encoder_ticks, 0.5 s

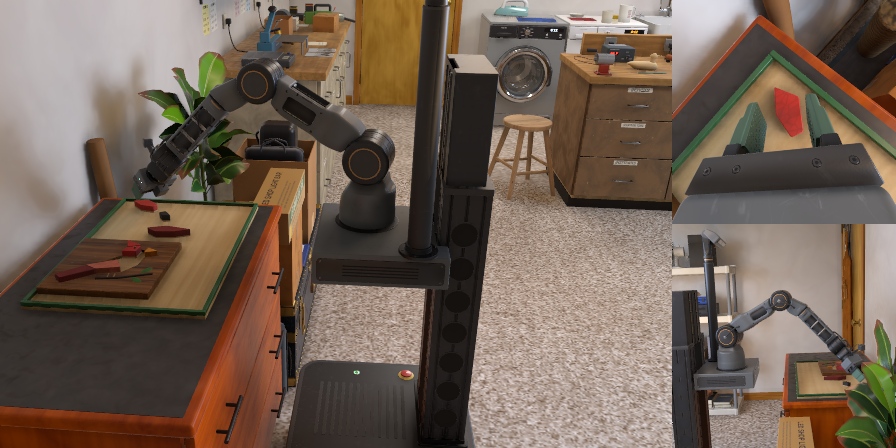R joints 10 52 85 -89 23 -69, 684 -181 72, 56 -49 -67, -66 -75 0, 49. Torso joints 444. Base. Camera 47 1514 755, 5 -91 -41, -100 -7 1
2159,2637,3011,1033,2307,1265,49,444,0,0,2048

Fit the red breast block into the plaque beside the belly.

2165,2664,2976,1047,2304,1246,49,444,0,0,2048
